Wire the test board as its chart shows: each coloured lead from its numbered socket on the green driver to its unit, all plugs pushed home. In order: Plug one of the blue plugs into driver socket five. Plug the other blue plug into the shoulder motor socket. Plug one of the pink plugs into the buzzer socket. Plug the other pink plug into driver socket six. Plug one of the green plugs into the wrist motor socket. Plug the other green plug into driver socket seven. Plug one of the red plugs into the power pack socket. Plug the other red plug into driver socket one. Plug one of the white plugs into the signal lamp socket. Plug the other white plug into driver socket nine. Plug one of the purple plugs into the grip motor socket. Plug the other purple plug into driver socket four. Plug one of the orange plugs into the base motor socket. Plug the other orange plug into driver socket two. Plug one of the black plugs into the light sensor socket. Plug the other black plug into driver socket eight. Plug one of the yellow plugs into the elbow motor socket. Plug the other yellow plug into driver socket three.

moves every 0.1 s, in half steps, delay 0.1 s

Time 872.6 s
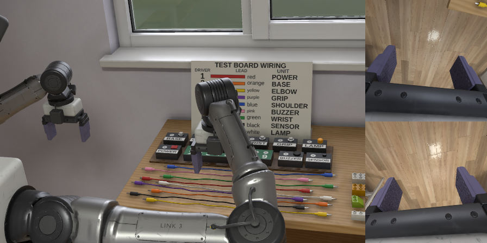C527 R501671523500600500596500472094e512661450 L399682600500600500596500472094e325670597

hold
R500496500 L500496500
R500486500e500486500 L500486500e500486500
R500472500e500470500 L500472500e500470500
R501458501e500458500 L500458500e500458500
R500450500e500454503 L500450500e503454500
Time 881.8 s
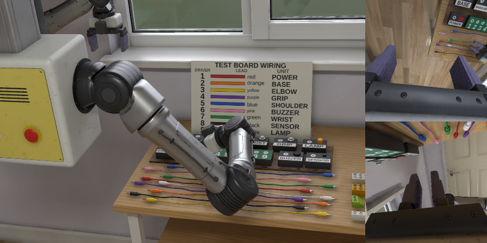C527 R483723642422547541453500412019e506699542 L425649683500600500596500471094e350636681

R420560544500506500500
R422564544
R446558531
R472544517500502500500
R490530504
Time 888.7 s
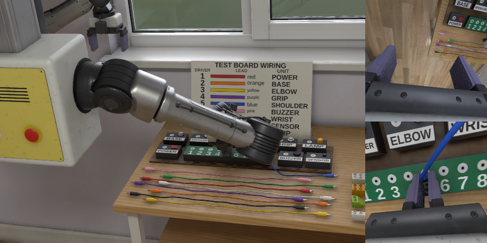C527 R513734655514589544596499472011e527674558 L425649684500600500596500471094e350636681

R499502499494500503508
R499500499
hold
R500498503
hold
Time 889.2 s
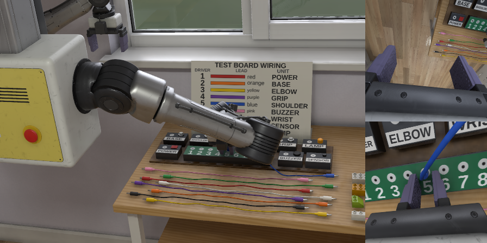C527 R513734655513590542596499472019e527674558 L424649683500600500596500471094e350636681

R500494497
R497484492
R498462476
R503442460497494500500
R515444450492472500500
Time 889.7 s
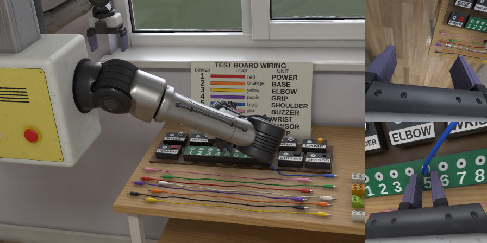C527 R512728651513590542596499472019e531668554 L424649684500600500596500471094e350636681

R528458449484448501500
R539470455479436502500
R545480460477434500500
R548486466475434497500
R551490466472436494500
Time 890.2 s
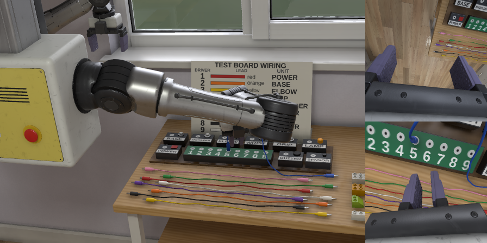C527 R521719639495596528597498522019e536653548 L425649683500600500596500471094e350636681

R554492466470436487500
R558496467470438482500
R561498467470440479500
R561502467470442473500
R562504469472444466500
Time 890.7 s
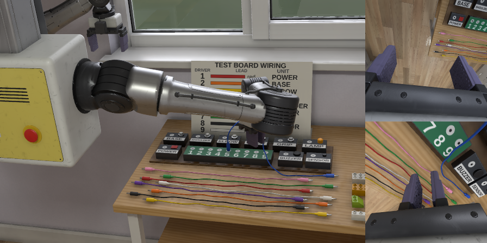C527 R537717630502600499569499572019e536651552 L425649683500600500596500471094e350636681

R562506471473448462500
R565510471476450456500
R565514471480452452500
R564518473483456446500
R564522476486458443500
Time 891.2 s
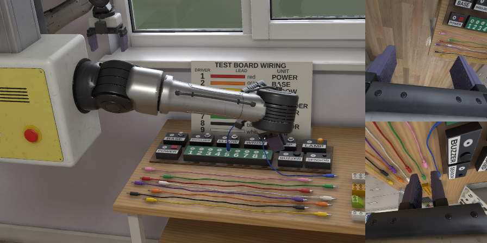C527 R554720622543589487528500596019e536651551 L425649683500600500596500471094e350636681

R561530479491462441500
R558536481494466441500
R552544487497474452500
R544546493501484467500
R528534497503492483500
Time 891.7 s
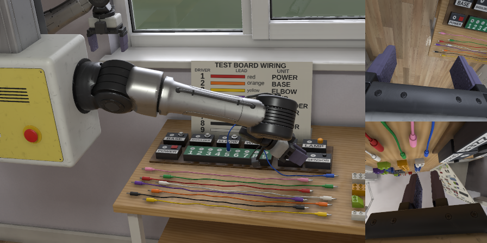C527 R570729617581558500500501600019e535657550 L424649683500600500596500471094e350636681

R513520499
hold
R500504500
hold
hold
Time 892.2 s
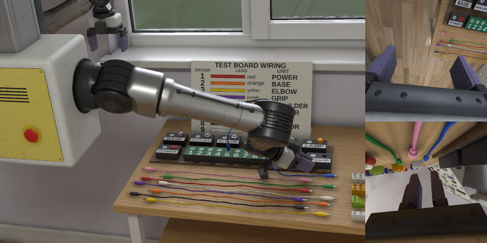C527 R573733617584554502497500600019e534659551 L425649683500600500596500471094e350636681

R507500501
R520502500499500499500
R548508500500500494500
R571514500501500493500e497508517
R564520498
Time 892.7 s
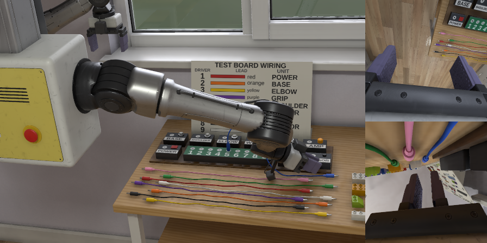C527 R582735617586551502498500600019e534660553 L424649683500600500596500471094e350636681

R542524500
R520522500
R506514500
R501506496499504499500
R501502490499508499500
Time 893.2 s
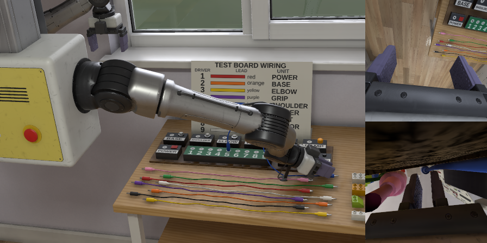C527 R588739617586551501499500600019e532663556 L425649683500600500596500471094e350636681

R499502490
R497502492
R500500497
R501500504
hold
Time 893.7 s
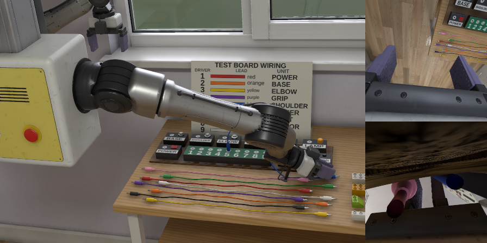C527 R588740615586550499501501600019e532664555 L425649683500600500596500471094e350636681

R501504504
hold
R499504501
hold
R500502500
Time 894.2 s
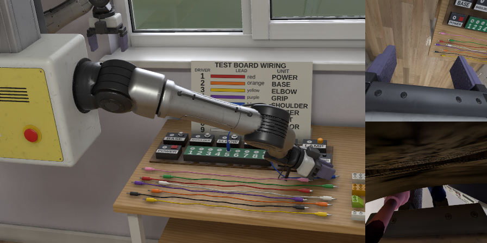C527 R588740616586551499501501600019e532664556 L425649683500600500596500471094e350636681

hold
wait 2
R503498500
hold
R503500500
hold
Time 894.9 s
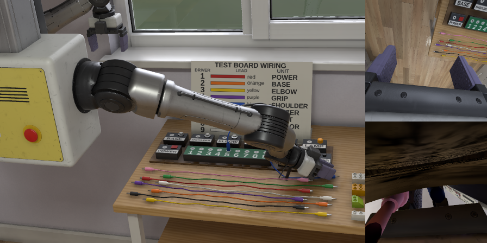C527 R589740616586551499501501600019e532664556 L425649683500600500596500471094e350636681

hold
hold
R500500500500500500481
hold
hold
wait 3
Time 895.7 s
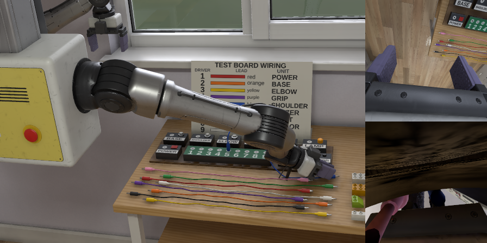C527 R589740616586551499501501600012e532665556 L425649683500600500596500471094e350636681

hold
hold
R500492500
R496482501
R482460507500502503500
R462442513501504510500
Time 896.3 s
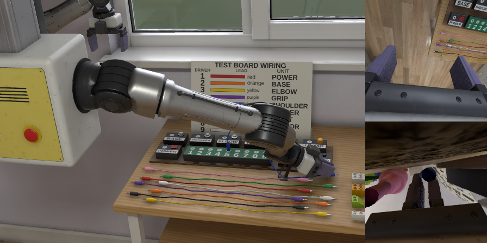C527 R587736617586551499501500600011e533662555 L425649683500600500596500471094e350636681

R436434524503512528500
R414434536504522547500
R400442544507530558500
R394454547512534562500
R390464549516538561500
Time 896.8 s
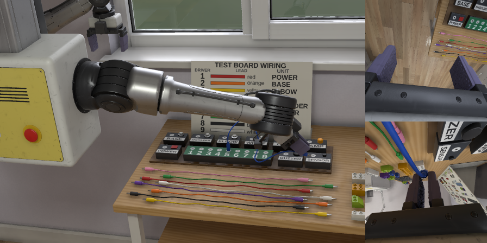C527 R564720626557582488522499597011e536654555 L425649683500600500596500471094e350636681

R388470547519542558500
R388474547523546554500
R388480547524548549500e497508517
R388484547527552544500
R388486550531554539500
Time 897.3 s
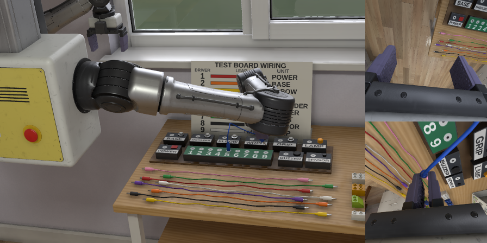C527 R535714638509599494561499579011e535656560 L425649683500600500596500471094e350636681

R388490550534556534500
R390490551534560528500
R391492556533562521500
R394492561533564515500
R404492571533564510500
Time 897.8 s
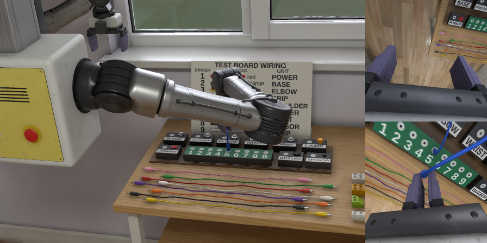C527 R506711652492596526594498534011e532664562 L425649683500600500596500471094e350636681

R413494580530564507500
R430496594528566503500
R448502601525566500500
R469524602518550499500
R488550592511530497500
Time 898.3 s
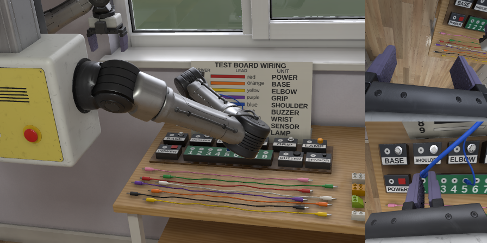C527 R489712677511587547598499478011e518682581 L424649683500600500596500471094e350636681

R497566557506514497500
R501572518e479522507
R503564497499500499500
R504546496
R501530499
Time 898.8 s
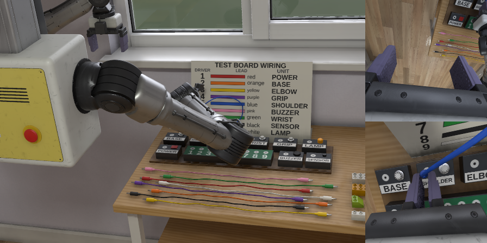C527 R488728684515586549596499472011e511689585 L425649683500600500596500471094e350636681

R501522499
R500516497
R499512499
R499510499
hold
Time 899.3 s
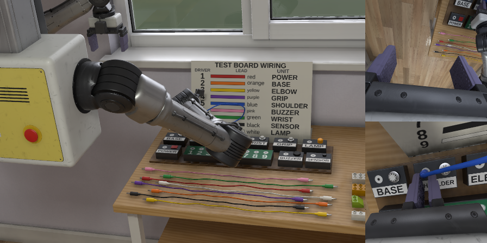C527 R488732684516586549596498472011e510690585 L425649684500600500596500471094e350636681

hold
R499502499
hold
hold
hold
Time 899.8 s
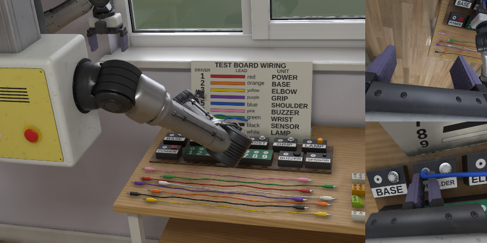C527 R488732684516586549596498472011e510690585 L425649684500600500596500471094e350636681

hold
R499508499497500503500
R497516497494500503500
R499518496493500501500
R497520494492500503500
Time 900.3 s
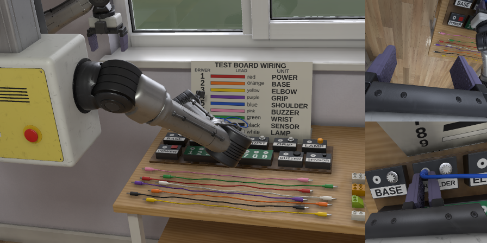C527 R488733684515587547596499472011e509690585 L425649684500600500596500471094e350636681

R496522493492500503500
R497520492
R497518492
hold
hold
R499510496494500500514
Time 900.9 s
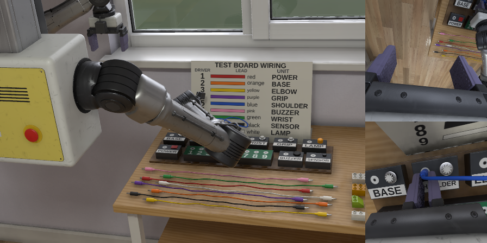C527 R488734684514588546596499472011e509691585 L425649684500600500596500471094e350636681

R499502499494500500508
R499500499
hold
hold
hold
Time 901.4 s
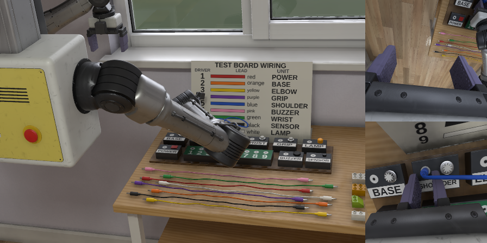C527 R488734683514589544596499472021e509690586 L424649683500600500596500471094e350636681

R500492497
R497482492
R496454482
R491426472499494501500
R487406456489472503500
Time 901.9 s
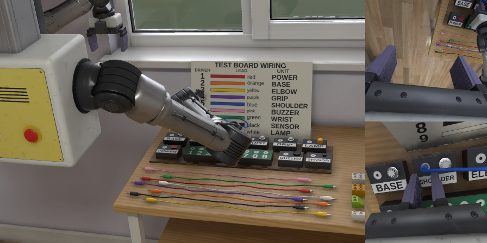C527 R487727681514589544596499472019e512688584 L424649683500600500596500471094e350636681

R484404442480450503500e555438484
R484432419473438502500e555436473
R490466400466434500500
R518494394462434496500
R553508401459434490500
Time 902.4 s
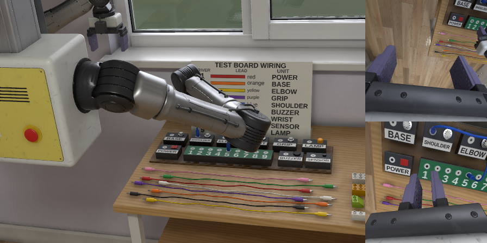C527 R484710660496597525598498521019e526672576 L424649683500600500596500471094e350636681

R582512412458436483500
R596514423457440478500
R603514433456444470500
R607516437456448465500
R609518442457452458500
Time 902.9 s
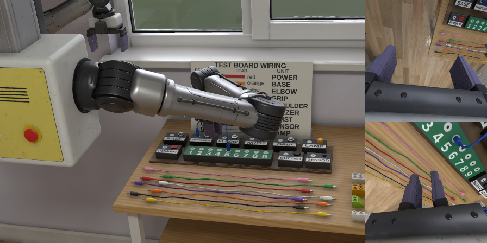C527 R508713639514598488571499570019e532662569 L425649683500600500596500471094e350636681

R610522443459456451500
R609526447464460445500
R604532451467462442500
R602540454469466438500
R595548459474472438500
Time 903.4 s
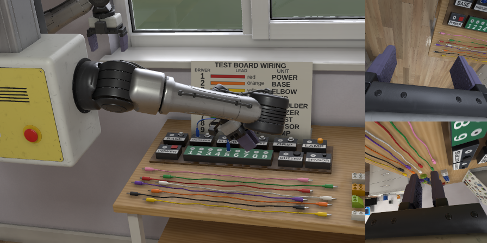C527 R537720626564572473540500592019e533660566 L425649683500600500596500471094e350636681

R578554467483480455500
R561552476491490475500
R538538484497496489500
R517522494
R504512499
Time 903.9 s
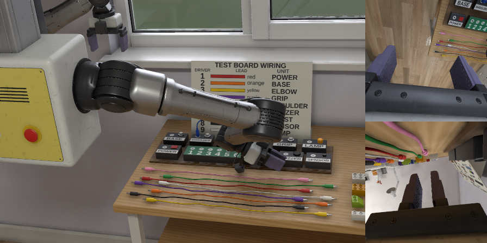C527 R553732619584547475528500596019e531665565 L425649683500600500596500471094e350636681

hold
hold
hold
R507500499
R520502494
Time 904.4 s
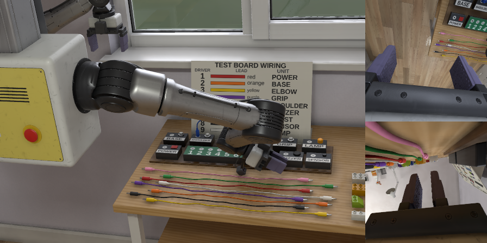C527 R554733619585547475528500596019e531665565 L424649683500600500596500471094e350636681

R551510486
R572520478
R562528480
R540534489500498500500
R516530496
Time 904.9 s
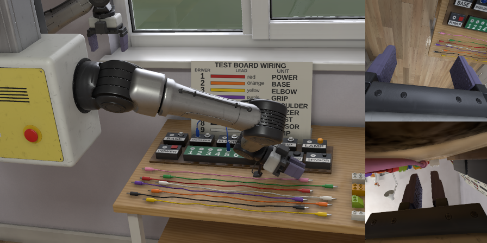C527 R568739615585547475528500596019e531665563 L425649683500600500596500471094e350636681

R504518499
hold
R500502500
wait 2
R500500500500500500481
Re501496507
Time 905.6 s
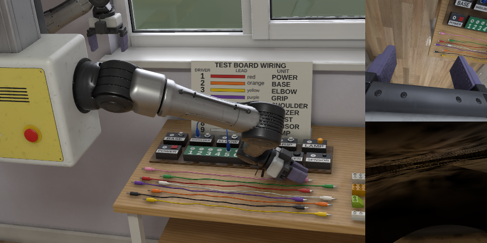C527 R568741615585547476528500596019e531666564 L425649683500600500596500471094e350636681

hold
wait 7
R499502499
hold
hold
R499494499
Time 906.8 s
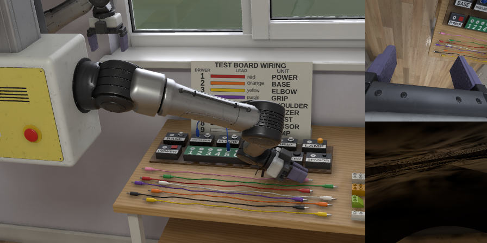C527 R568741615585547476528500596011e531666564 L425649683500600500596500471094e350636681

R499484499500502503500
R501466501506506517500
R501450504511514534500
R504446504519522547500
R501452504523526554500
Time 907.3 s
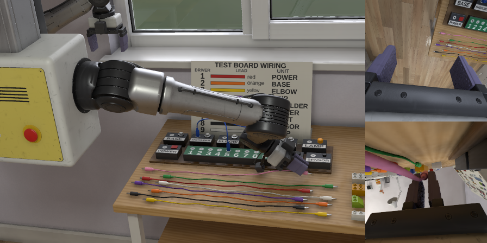C527 R568732615570566472537500593011e535657559 L425649683500600500596500471094e350636681

R500454506529532556500
R497458508531536556500
R494462511534538551500
R490468513536542547500
R484476513538546541500
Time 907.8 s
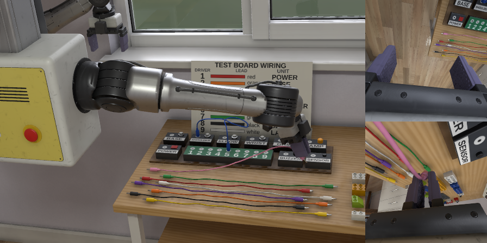C527 R567721617521596482566500576011e537647552 L425649683500600500596500471094e350636681

R482484516538548535500
R479492516538550530500
R476498516540554525500
R473506513538556518500
R475514511538558513500
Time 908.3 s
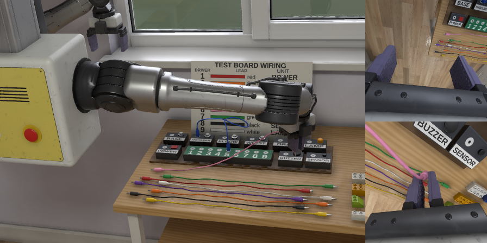C527 R561719621494599515593500536011e538642544 L425649683500600500596500471094e350636681

R473522510537560508500
R475526509533562504500
R477528509525558500500
R480528511523552497500
R489526526517540497500
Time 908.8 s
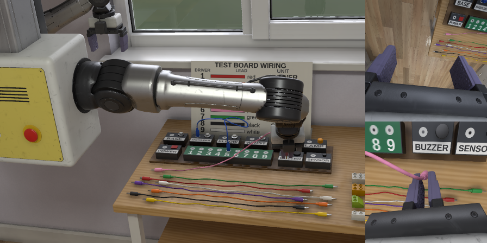C527 R555726624508590542598499482011e537639538 L424649683500600500596500471094e350636681

R503524557510522499500
R516518575503510500500e499556552
R516508566e499542550
R513502544
R509502523
